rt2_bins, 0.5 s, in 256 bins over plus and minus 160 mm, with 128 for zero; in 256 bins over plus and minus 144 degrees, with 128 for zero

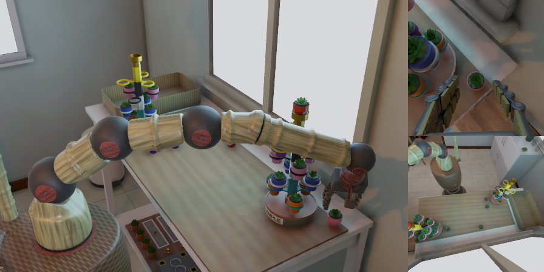R 631 -593 126, 40 23 -89, 47 -88 -2, 65. Base. Camera -463 -925 992, 68 54 -50, 61 -79 -2

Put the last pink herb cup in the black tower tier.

0 134 130 118 128 128 128 130 128 128 128
